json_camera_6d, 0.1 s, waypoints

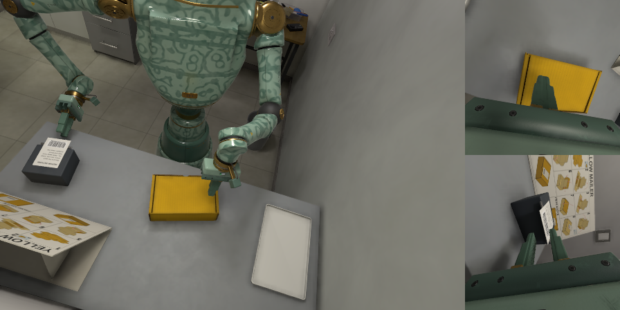R -608 -84 924, -8 92 -38, 18 -36 -92, 26. L -67 118 835, -32 74 59, -93 -14 -34, 0. Base. Camera 901, 19 -55 -82
{"right": {"position": [-0.608, -0.084, 0.924], "rotation": [0.981, 0.139, 0.138, 0.180, -0.361, -0.915], "gripper": 0.026}, "left": {"position": [-0.067, 0.118, 0.835], "rotation": [0.171, 0.660, -0.731, -0.930, -0.136, -0.340], "gripper": 0.000}, "base": [0.000, 0.000, 0.000]}

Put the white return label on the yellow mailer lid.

{"right": {"position": [-0.608, -0.081, 0.922], "rotation": [0.981, 0.140, 0.137, 0.180, -0.360, -0.916], "gripper": 0.026}, "left": {"position": [-0.067, 0.119, 0.835], "rotation": [0.171, 0.660, -0.731, -0.930, -0.136, -0.340], "gripper": 0.000}, "base": [0.000, 0.000, 0.000]}
